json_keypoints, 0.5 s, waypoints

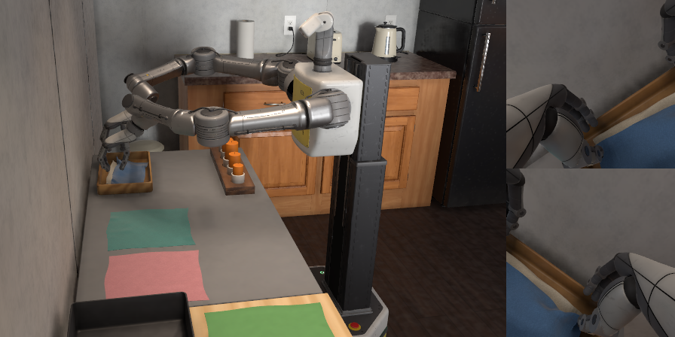R 779 -239 83, 7 -1 -100, 100 0 7, 30, tips 15 27 134, 25 74 135, 6 74 135, -11 75 132. L 782 -47 83, 8 -1 -100, -100 0 -8, 30, tips 15 -28 134, 25 -74 135, 6 -74 135, -11 -75 131. Base. Camera 728 1896 853, -21 -90 -38, -98 21 3
{"right": {"points": [770.0, -238.3, 203.0, 753.7, -238.9, 81.5, 803.8, -238.9, 85.2], "thumb": [14.7, 27.3, 134.2], "index": [25.0, 73.7, 135.1], "middle": [6.5, 73.8, 135.4], "ring": [-11.3, 74.6, 131.7]}, "left": {"points": [772.8, -46.5, 202.3, 756.8, -47.2, 80.8, 806.8, -47.2, 84.5], "thumb": [14.8, -27.5, 134.1], "index": [25.0, -73.7, 135.4], "middle": [6.4, -74.1, 135.0], "ring": [-11.1, -74.5, 131.2]}, "base": [0.0, 0.0, 0.000]}

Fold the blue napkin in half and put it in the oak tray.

{"right": {"points": [771.0, -237.7, 221.4, 752.9, -238.4, 100.2, 802.5, -238.3, 103.0], "thumb": [14.5, 27.5, 134.0], "index": [25.0, 73.5, 135.1], "middle": [6.3, 74.3, 135.5], "ring": [-11.3, 74.3, 131.9]}, "left": {"points": [772.3, -46.5, 219.8, 754.9, -46.9, 98.4, 805.0, -46.8, 101.6], "thumb": [14.6, -27.1, 134.0], "index": [25.6, -74.4, 135.3], "middle": [6.4, -74.5, 135.4], "ring": [-11.1, -74.7, 131.1]}, "base": [-0.1, -0.1, 0.000]}
